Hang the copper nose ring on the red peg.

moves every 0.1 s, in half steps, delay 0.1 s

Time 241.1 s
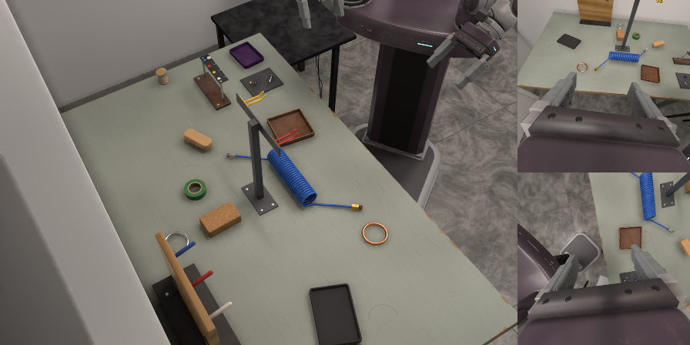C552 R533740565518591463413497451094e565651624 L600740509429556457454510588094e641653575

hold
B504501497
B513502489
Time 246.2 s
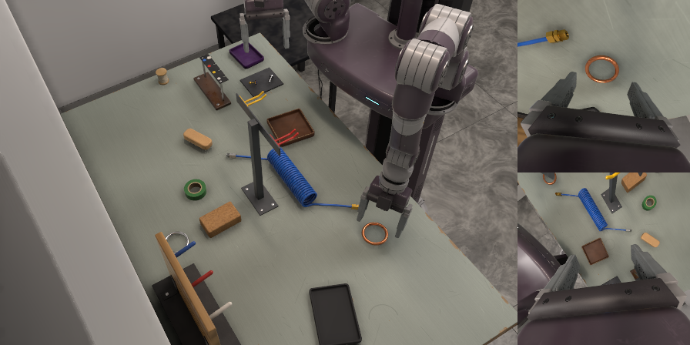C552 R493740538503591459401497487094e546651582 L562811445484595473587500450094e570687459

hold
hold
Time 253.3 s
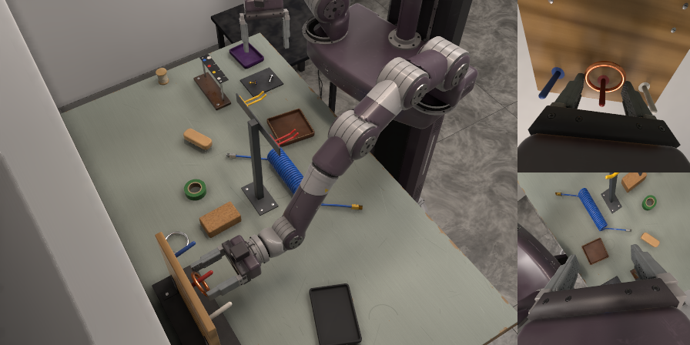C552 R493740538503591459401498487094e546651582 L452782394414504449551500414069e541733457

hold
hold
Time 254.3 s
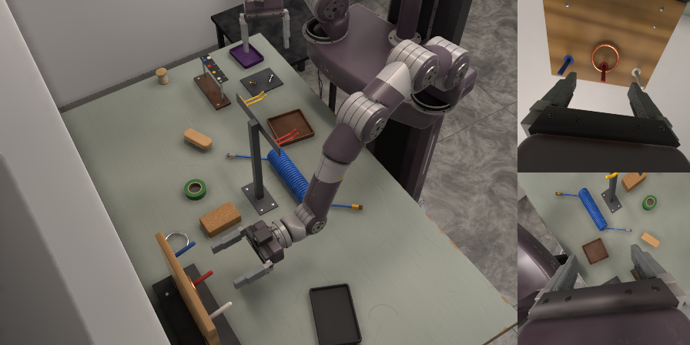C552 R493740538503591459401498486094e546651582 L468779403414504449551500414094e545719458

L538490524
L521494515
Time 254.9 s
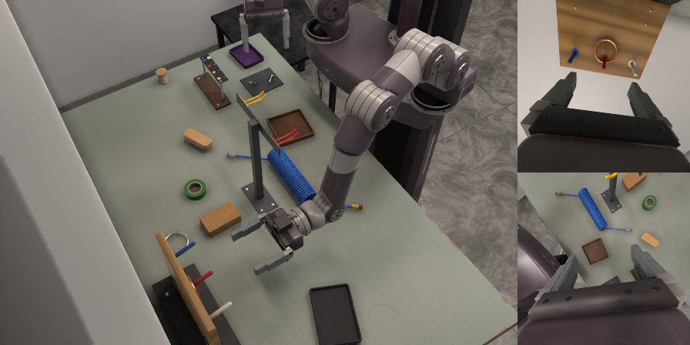C552 R493740538503591459401498487094e546651582 L477777408414504449551500414094e549713459

hold
hold
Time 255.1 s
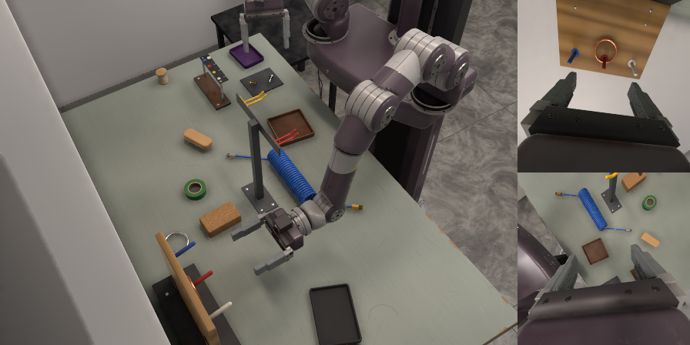C552 R493740538503591459401498487094e546651582 L477777408414504449551500414094e549713459

hold
hold
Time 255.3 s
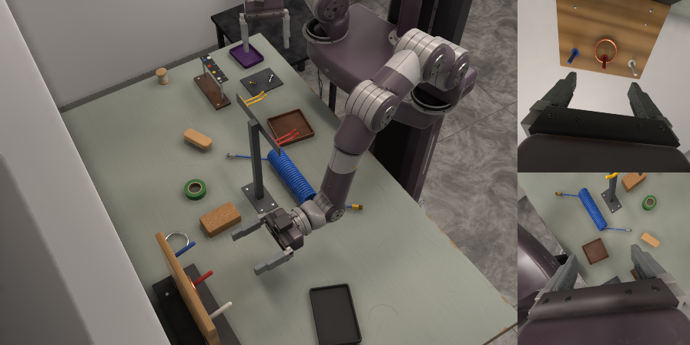C552 R493740538503591459401498487094e546651582 L477777409414504449551500414094e549713459

hold
hold
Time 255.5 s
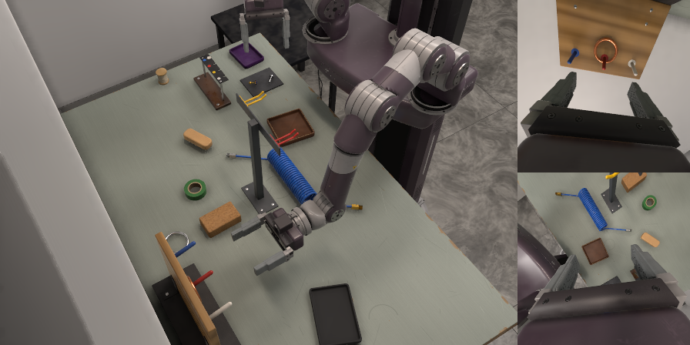C552 R493740538503591459401498487094e546651582 L477777409414504449551500414094e549713459

done
